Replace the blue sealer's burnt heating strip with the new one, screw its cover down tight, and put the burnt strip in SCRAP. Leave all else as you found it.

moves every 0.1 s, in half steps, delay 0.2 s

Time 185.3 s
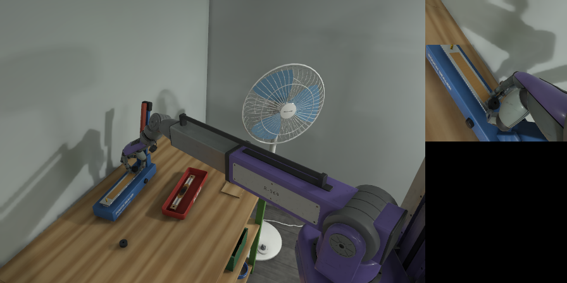C534 R431696490501600501400501494029t515525622i524570623m506570623r491531578l482532570e481642477

hold
hold
Rt500502500i500494499m500497500
R503500500500502500500t500504500i500492499m500495500
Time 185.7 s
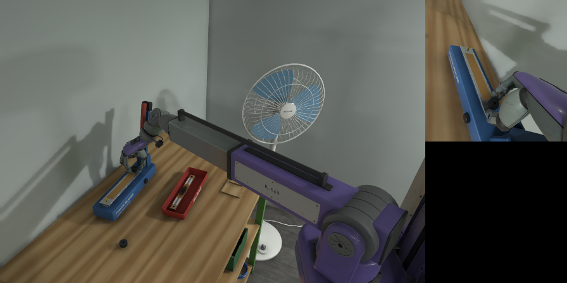C534 R431696490500600500403500475029t515525622i524570623m506570623r491531578l482532570e480642482

R503500500500504500500m500495500
R502500499500508500500t500504500i500498500m500495500
R502502499500524500500t500503500i500502500
R503502500500544500500t500503499i499499500m500498499
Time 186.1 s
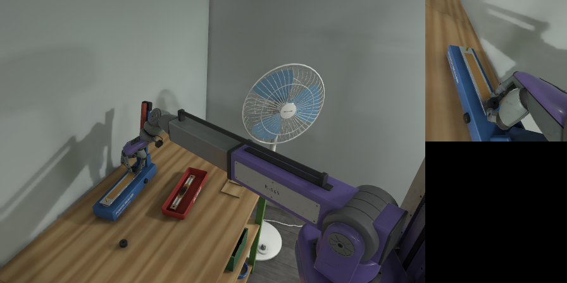C534 R431696490500600500403500477021t515528622i524564623m506565623r491531578l482532570e480642482

R504502499500572500500t502511496i499494498m500495497r500499496l501500498
R503500497500596500500t503519493i498488497m499491496l501499496
R502500496502610499500t503519493i498487497m499490496r500499496
R500498497503614500500i498487497r500499496l501499496
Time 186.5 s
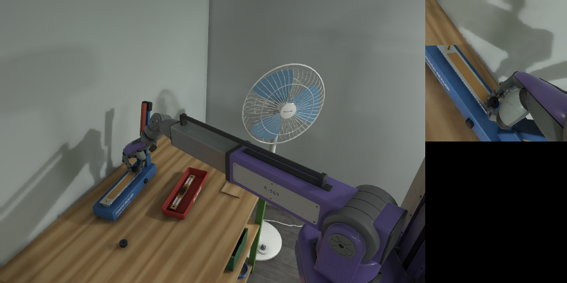C534 R432696491501600499401501514018t514531621i524565623m506563622r491531577l482532569e482642475

R500498497503612500500t504518493r500499496l502500496
R500498497503612500500t505519493r500499496
R500498497503614500500r500499496l501500496
R500498500502614499500
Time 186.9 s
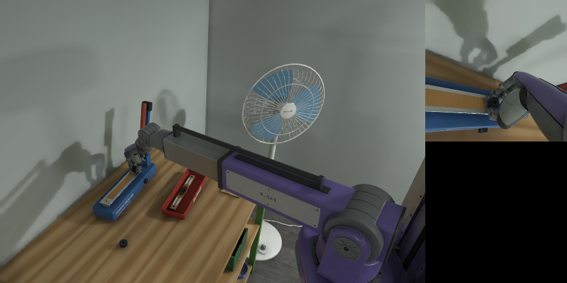C534 R432696490500600498440501580016t513532621i524564623m506562622r492530572l483531563e477642457

R500498500502614499500m500492497r500499496l500499496
R500498500503614497500r500499496l500500497
R499498498502610496500
R500498500500596497500r500500496
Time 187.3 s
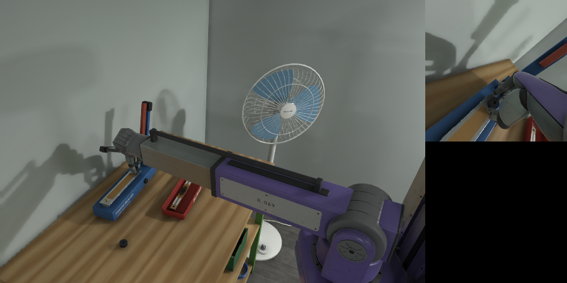C534 R432696490499600499515501599016t513531621i524563623m506562622r492529569l484531559e461641449

R500498500500562497500
hold
Rt507520493r500500497
hold
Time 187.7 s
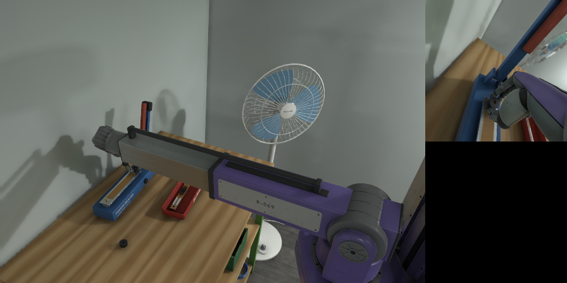C534 R432696490500600500565500576016t513531621i524563623m506562622r492528565l483531557e444641453

hold
Rt503510497i499494499m500496499r500500499
R501500502500498500500t499500500i500499500m500501500r500500501
R501500502500492500500t499499500i500501500
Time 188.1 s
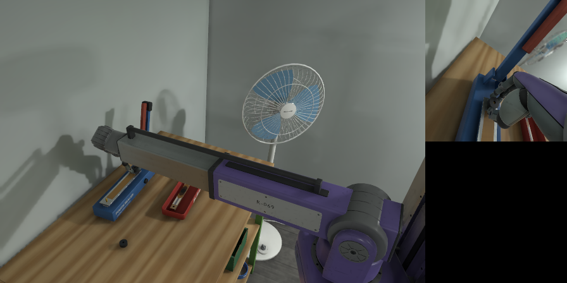C534 R432696490500600500565500576016t514531621i524564623m506562622r492528564l483531557e443641453

R501500502500486500500
R500500500498472501500t500500499i500501500m500501500
R500500500498454501500t501500500i500501500m500501500
R503500500500428500500t501497500i500504500m500504500
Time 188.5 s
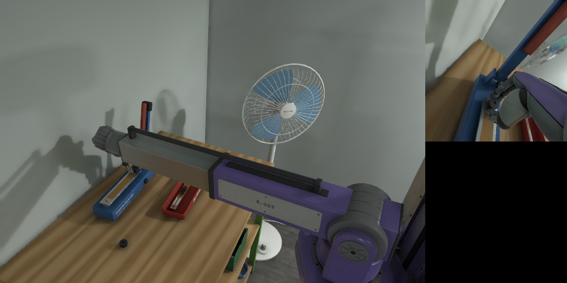C534 R431696490500600500559500580020t513529622i524565623m506563622r492528566l483531557e444641453

R503500500501406502500t500496500i500503500m500504500
R503500497501392502500
R504500499500390503500t500499500r500500502l500500502
R503500500500390503500t501500500m500501500r500500504l500499505
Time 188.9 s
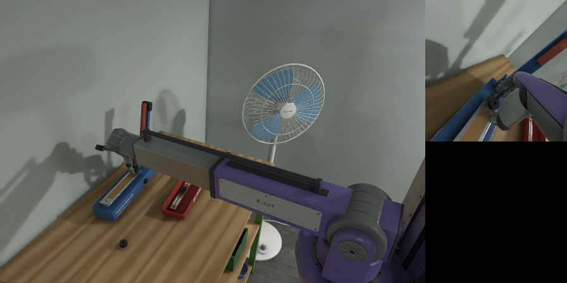C534 R431696490501600499509500600027t513526622i524568623m506567623r492528566l483531557e456641449

R503500500500390503500i500501500r499502508l499500508
R503498500500388503500r499502507l500500505
R504498502500390503500t501500500m500501500r499501504l499502506
R503498503500390503500r500501503l500502506
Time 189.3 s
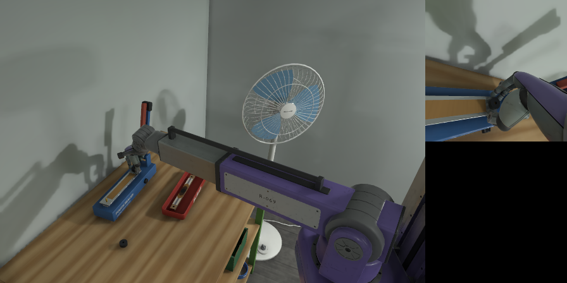C534 R431696490501600500436501577028t514525622i524569623m506569623r492529572l483530563e474641454

R501500502497388503500r500501503l500501503
R501500502497392503500l500501502
R501498502497404503500r500501501l500501502
R503498500497440503500
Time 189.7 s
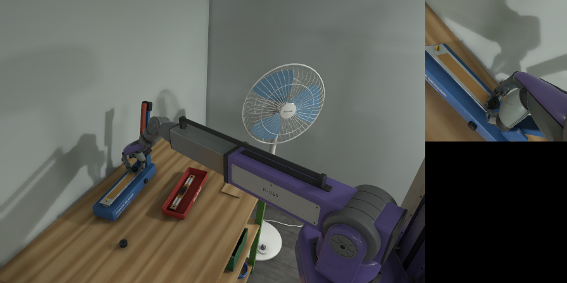C534 R431696490501600501401501511029t515525622i524569623m506570623r492531577l482532568e482642470

R502498499497476503500r500500501
Rl500500501
hold
Rl500500501
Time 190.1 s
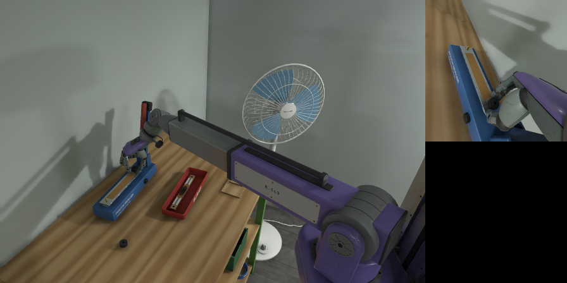C534 R431696490500600500403500475029t515525622i524569623m506570623r491531578l482533569e480642482

Rt500503500i499496500m500497500
Rt500504500i499494500m500496500
R503500500500502500500i500494499m500496500
R503500500500504500500t500504500i500495499m501496500
R503500500500514500500i500499500m501496500
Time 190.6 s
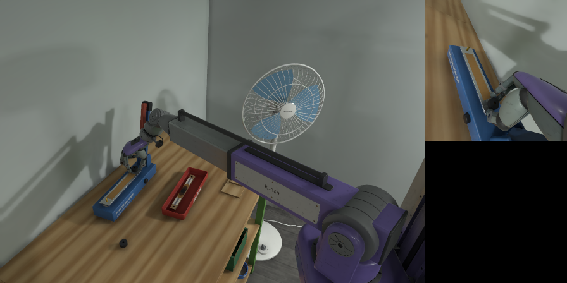C534 R431696490500600500403500476024t515527622i524566623m506567623r491531579l482533570e480642482

R502500499500532500500t500499500m501500500
R502500499500560500500t501508498i499495499m499497499r500500497l501500499
R502502499502586499500t502515495i499491498m499493497r500499496l501499496
R503500497502604499500t503521492i498489497m499490496r500499496
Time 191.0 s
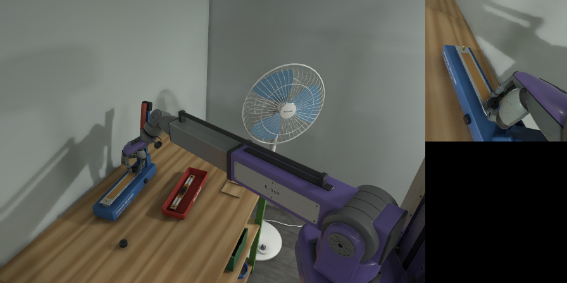C534 R431696490500600500401500486021t515529622i524565623m507564623r491531579l482533570e481642480

R503500497501612502500i498489497r500499496l502499496
R500500497501614502500t504520492i498487497m500490496r500499496l502500496
R500500497503612500500r500499496l501500496
R499500498502612499500r500499496l501499496
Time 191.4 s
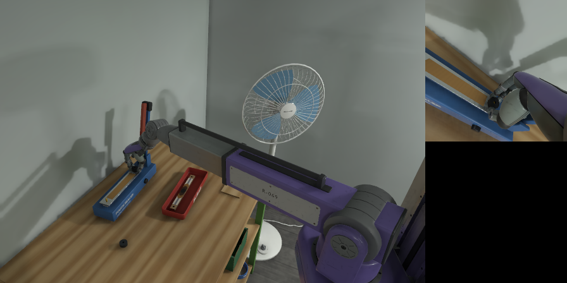C534 R432696490501600499414501551017t514532621i524564623m506563622r492530575l483531566e481642463

R499500498502612499500r500499496l500499496
R500498500502614499500t505520492r500499496l500500496
R500500500503616497500t506521492r500499496l500500497
R500500500503612497500r500499496
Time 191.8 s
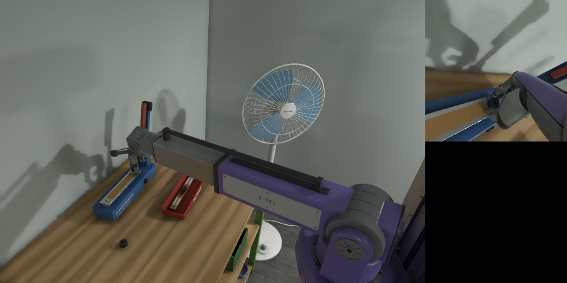C534 R432696490499600498475501597016t513531621i524562623m507562622r492529570l484531561e468641451

R500498500500606497500
R500498500500580497500m499492497r500500497l500500499
R500498500500542497500
hold
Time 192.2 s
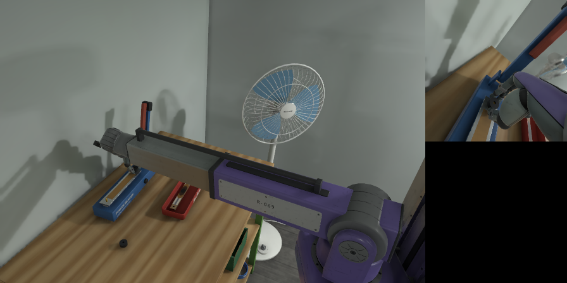C534 R432696490499600500550501587016t513530621i524562623m507562622r492528566l483531557e448641451

hold
Rt505517494i498491498m500494497
R500500500500498500500t502506498i499497499m500498499
R500500500500494500500t500499500i500501500m500501500r500500501
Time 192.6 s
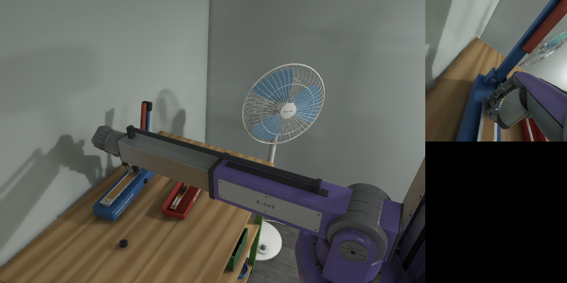C534 R432696490500600500565500576016t513531621i524562623m506562622r492528565l483531556e443641454

R500500500500486500500r500500501
R503500500500472500500t500499500i500501500m500501500r500500499
R503500500498454501500m500501500r500500499
R503500500498428501500t500497500i500503500m500503500
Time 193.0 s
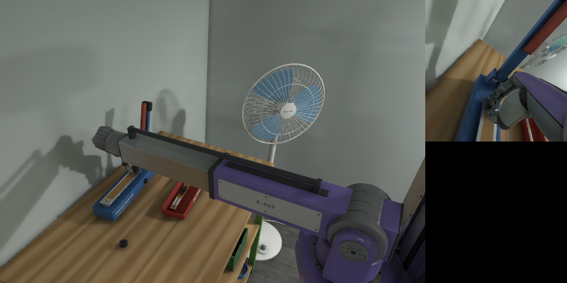C534 R431696490500600500559500580020t513529622i524564623m506564623r492528566l483531556e444641453

R502500499500404500500t501495500i500507500m500505500r500500503l500500503
R503500497501392502500i500506500m500505500l500500508
R504500499501388502500t502499500i500503499m500503500r499502507l500500506
R504500502500390503500r499502506l499501509
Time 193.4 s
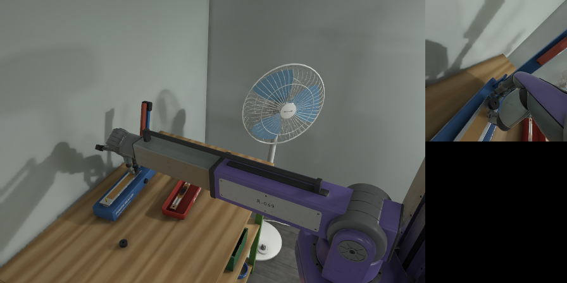C534 R431696490501600499509501600028t513525622i524569623m506568623r492528567l483531558e455641449

R503500500500388503500i500499500
R503498500500388503500r500501503l500501505
R504498502500388503500r500501503l500501504
R503498503498390504500r500501503
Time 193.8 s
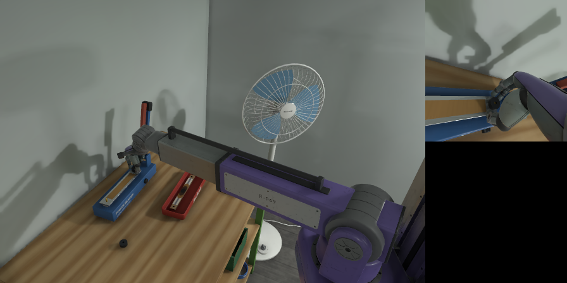C534 R431697490502600500436501577030t515525622i524570623m506570623r491530575l482531567e474642454

R501500502498390504500
R501500502497392503500l500501502
R501498502497402503500
R503498500497438503500
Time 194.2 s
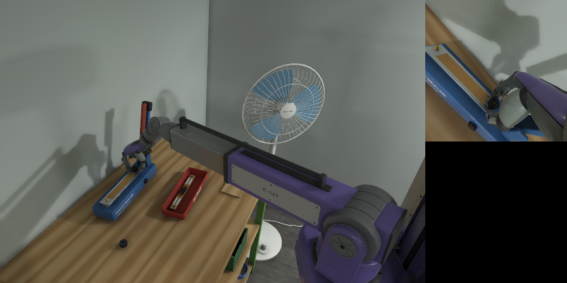C534 R431696490501600501401501512030t515525622i524569623m506570623r491531578l482532570e482642470

R503498500498474501500
hold
hold
R502500499
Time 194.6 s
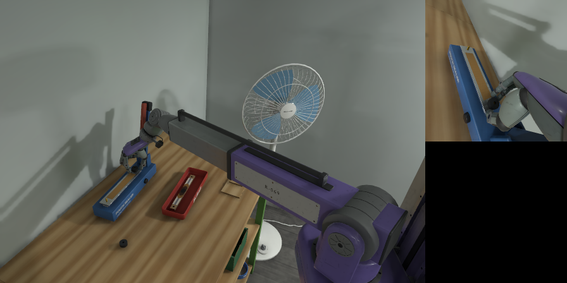C534 R431696490500600501403500475030t515525622i524569623m506570623r491531578l482532570e480642482

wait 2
R502502499
hold
R502500499
hold
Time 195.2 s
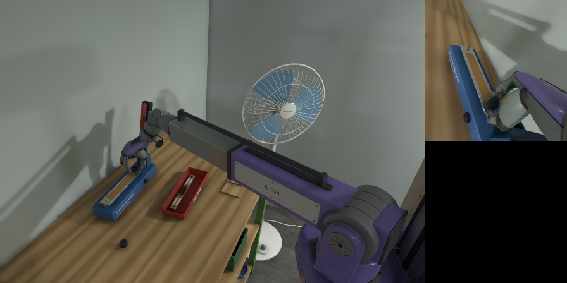C534 R431696490500600500403500475030t515525622i524569623m506570623r491531578l482532570e479642482

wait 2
Rt500503500i500496500m500497500
R502500499500502500500t500504500i500494500m500496500
R502500499500504500500i500494499m500496500
R503500500500508500500t500504500i500495499m500496500
R503500500500524500500t500499500m500496500
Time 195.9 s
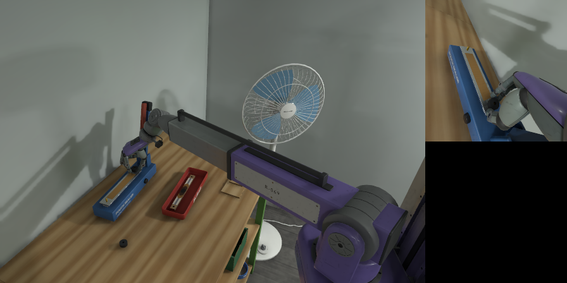C534 R431696490500600500403500476023t515528622i524565623m506567623r491531578l482532570e479642482

R502500499500544500500t501506498i499496499m500498499r500500498l501500499
R503500497500572500500t502515495i498492498m500495497r500499496l501499496
R503500497500596500500t503522492i498489498m500492496l502499496
R503500497501610502500r500499496l502499496
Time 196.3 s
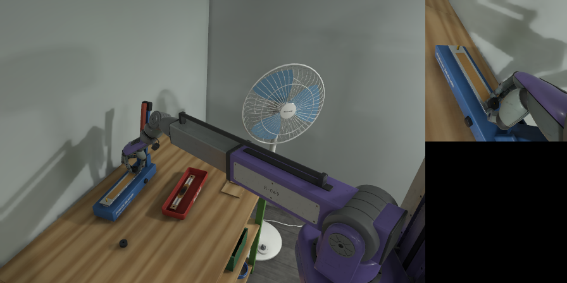C534 R431696490501600500400501498020t514528621i524563622m506564622r491531578l482532570e481642478

R502500499503612500500i498488497m500490496r500499496l502500496
R500500497503612500500r500499496l501499496
R502500499502614499500t505519493m499490496r500499496l501499496
R502500499502614499500r500499496l501499496
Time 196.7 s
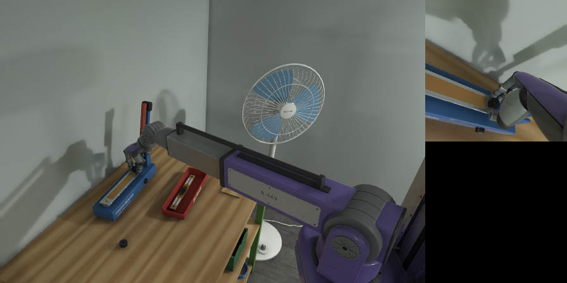C534 R431696490500600499425501567017t513531621i524562623m507564622r492530573l483531564e480642461

R502500499503614497500
R503500500503614497500r500499496l500500498
R503500500502614499500
R503500500500608497500t506519493m500489496r500500496l500501499
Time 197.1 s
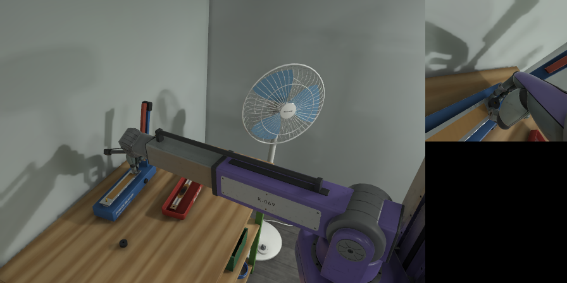C534 R431696490499600499495501600017t513531621i524562623m506564622r492529569l484530559e465641450

R503500497500596497500
R503498497500562497500
Rt509519493r500500497l500500499
hold
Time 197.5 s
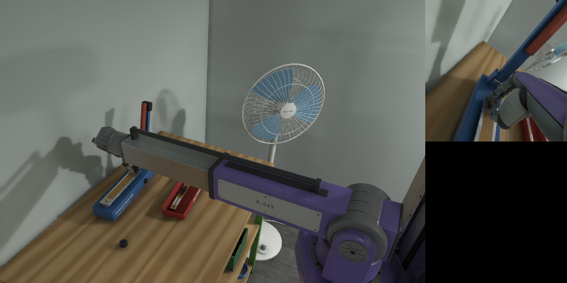C534 R431696490499600501561500579016t511532621i525561623m506564622r492529567l483531558e446641452

hold
Rt505509497i498495499m499494498r500500499
Rt499500500i499500500m499500500r500500501l500500501
Rt500499500i500501500m500501500
Rt500499500
Ri500500499m501501500
Rt500499500i500500499m500502500
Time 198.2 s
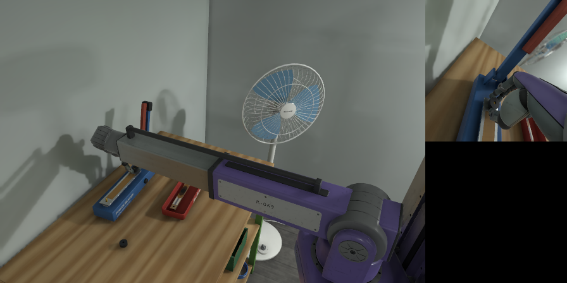C534 R431696490500600501565499576019t510530621i525563623m506565623r492528566l483531557e442641453

Rt501495500i500504499m500505500r500500501l500500501
Rt502492500i499510499m500507500r500500503l500500502
Rt503493500i499511498l500500508
Rt503496501i498506499r499502508l500501507
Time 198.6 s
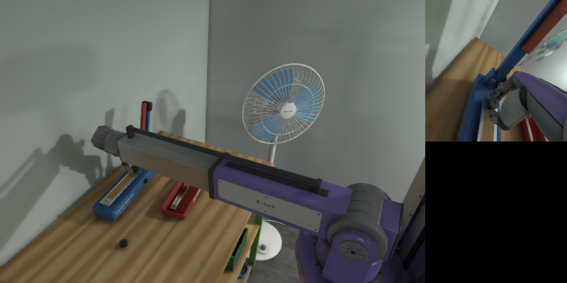C534 R431696490500600500565500576025t511527621i526566623m506569623r492528567l483531557e443641453

Rt502499501i499501500r500501504l500501506
R501500502r500501503
Rr500501503l500500502
Rl500501502
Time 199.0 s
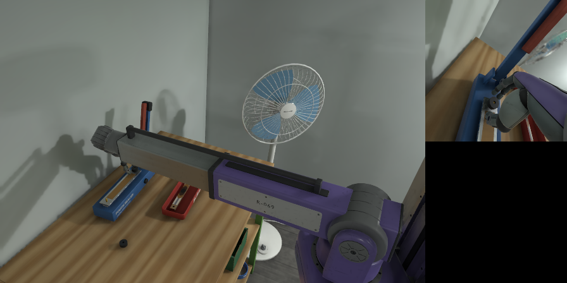C534 R431696490500600500565500576037t514522622i524574622m507573623r492530573l482531565e443641453

Rr500501503l500501502
R502498499r500501502l500501505
R502486499
R502468499500496500500
R504448489500488500500
R505434471500476500500
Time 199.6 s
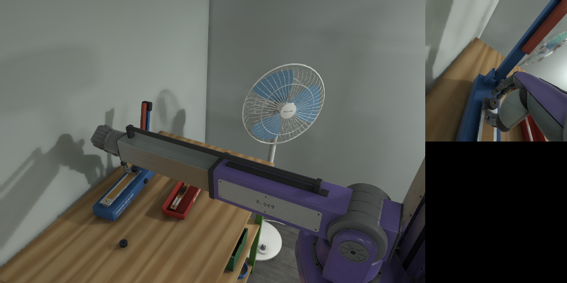C534 R431695490500600500565500576036t514522622i524573623m507573623r492531578l482532570e442640453

R506436447500466500500
R506452428500462500500
R506470415500462500500
R508482411500462500500
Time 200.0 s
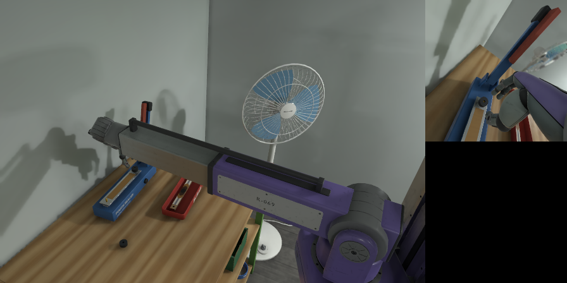C534 R432683485500600500553500585036t514522622i524573623m507573623r492531578l482532570e447630446

R508490408498462501500
R508496408498462501500
R507502407500462500500
R507506407500462500500
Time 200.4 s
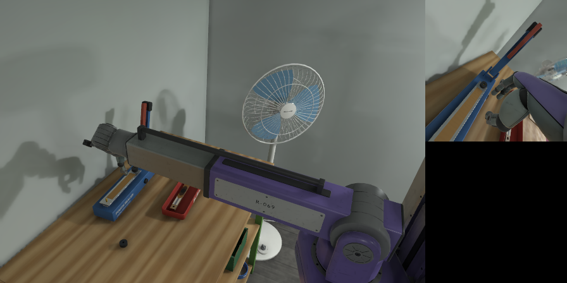C534 R433679467500600500528500596036t514522622i524573623m507573623r492531578l482532570e456626428

R508510408498462501500
R508514411498464501500
R507518410498462501500
R506522413500462500500
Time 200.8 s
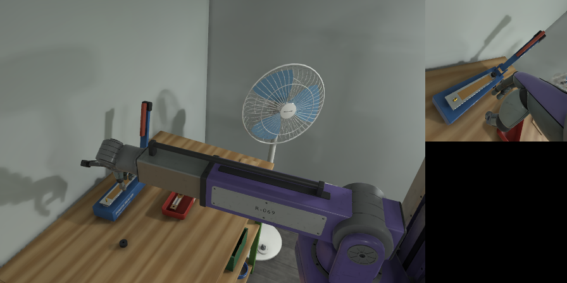C534 R434679448500600501501499600036t514522622i524573623m507573623r492531578l482532570e466627411

R508532414500462500500
R507542417497462500500
R508552427497462500500
R507564438498464501500
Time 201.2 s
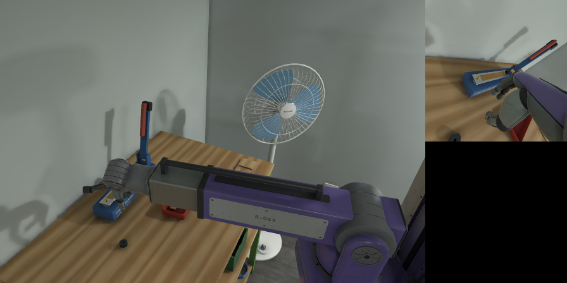C534 R435684430500600501475499597036t514522622i524573623m507573623r492531578l482532570e475631397

R503570453498466501500
R503570469498468501500
R503558485498474501500
R503542495498482501500
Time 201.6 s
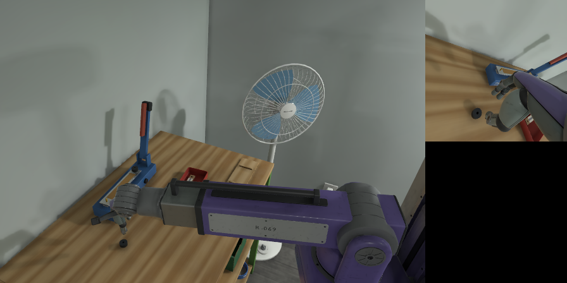C534 R436696416500600500451500587036t514522622i524573623m507573623r492531578l482532570e482641389

R503526500500490500500
R501512502500496500500
R501502502
hold
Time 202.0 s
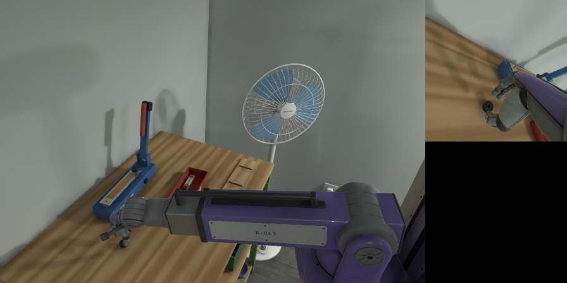C534 R436705414500600500439500579036t514522622i524573623m507573623r492531578l482532570e485649389

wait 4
R503500503
hold
hold
R501502502
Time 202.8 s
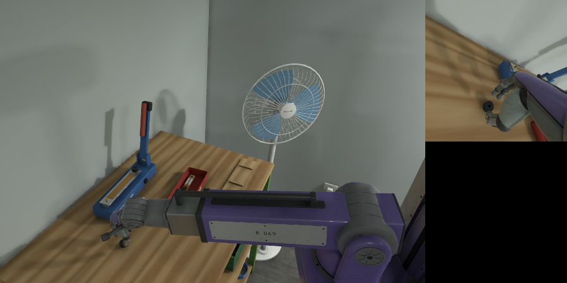C534 R436706414500600500439500579036t514522622i524573623m507573623r492531578l482532570e485649389

hold
Rt501502500m500499500
R503510500i500501500
R503520500t501510498i499497500m499496499r500499498l500500499
R503526500t500501500i500499500m500499500r499500500l500500501
R503526500t500505499i499498500m500498500r500500499l501500500
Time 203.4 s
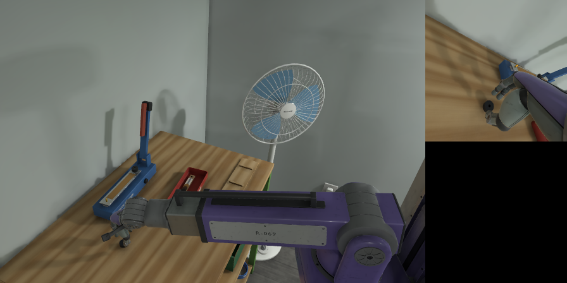C534 R436707415500600500439500579034t515524622i524573623m507572623r492531578l482532570e485650390

R501520502t500495501i500500501m500501501r500501500l500500501
R501514502r500500499
hold
R503504500i500500499
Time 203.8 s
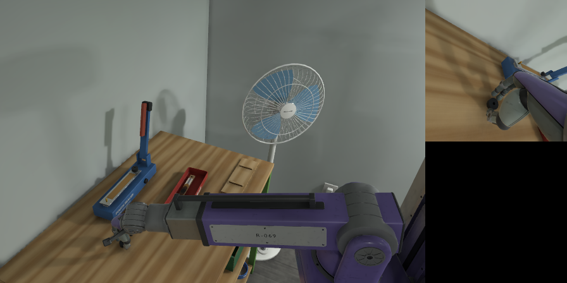C534 R436711415500600500439500579030t515526622i523572623m506571623r492532578l482532570e485653390

hold
hold
hold
Rt500504500i500497501m500496500
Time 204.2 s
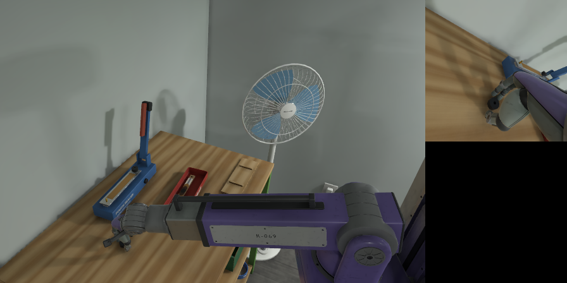C534 R436712415500600500439500579033t515523622i523571623m506571623r491532578l482532570e485654390

Rt500506500i500494501m500494500
Ri500492500
Rt500505500i500493499m500494500
Rt500505500i500495499
Rt500503499m500498499
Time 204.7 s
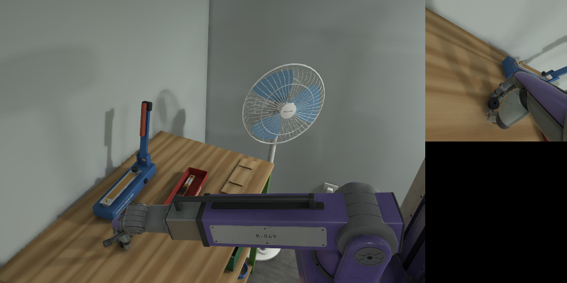C534 R436712415500600500439500579023t515528622i524566623m506566623r491532578l482532570e485654390

Rt501510496i499494499m500496498r500499497l501500498
Rt502517493i499491498m500493496r500499496l502499496
R501490502500496500500t502518493i498490498m500492497r500499496
R500468503500488500500i498489498m500491497r500499496l502500496
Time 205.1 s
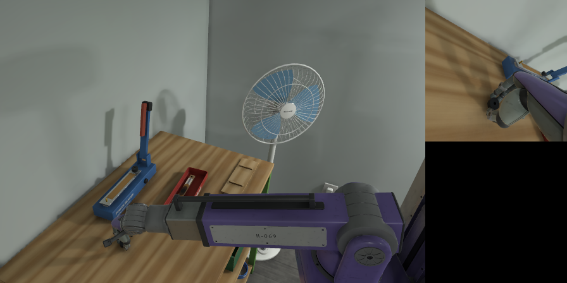C534 R436712415500600500439500579019t515529622i524564623m506564623r491531578l482532570e485654390

R498446507500478500500r500499496l502500496
R494432515500470500500r500499496l501500496
R487430526498464501500t502518494m499492497r500499496l501499496
R480434539498462501500i499491498r500499496l500499496
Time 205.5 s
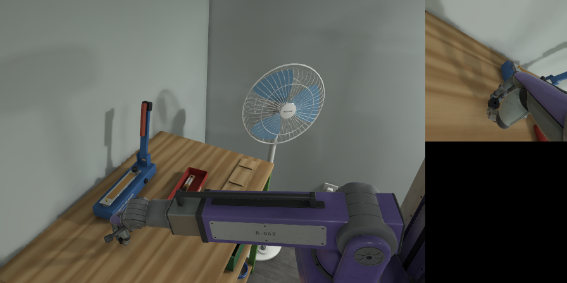C534 R436706415500600500433500574017t516530621i524562623m506563623r492530573l483531564e486649391

R473444550500462500500r500499496
R468456559500462500500m500493497r500499496l500500498
R465468565501462502500r500500496l501501498
R463476569500462503500
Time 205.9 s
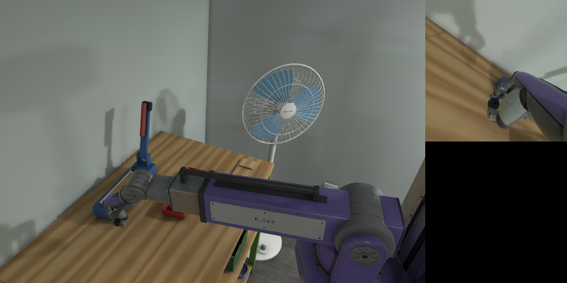C534 R432693422500600500416500554017t515530622i524562623m506562623r492529569l483530559e485638402

R463484571498462501500
R461490573500462500500r500500497
R463498569501464502500
R466504563501466502500
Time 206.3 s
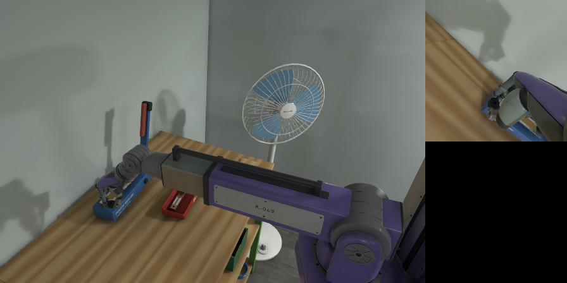C534 R424687435500600499405500530017t515530622i524562623m506562623r492529566l484531557e479634420

R475512551500472500500
R484518531500480500500
R494516515501488502500
hold
